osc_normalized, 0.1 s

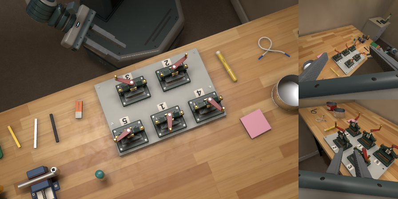R 319 -437 962, 83 19 -52, 22 -98 0, 32. L 599 -52 1322, 0 -89 -45, -89 -21 41, 128. Camera 673 -768 2064, -17 22 -96, 83 55 -2

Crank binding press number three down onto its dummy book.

[0.038, -0.090, 0.005, -0.006, 0.026, -0.010, 0.50, -0.001, -0.002, 0.000, 0.000, 0.000, 0.000, -1.00]
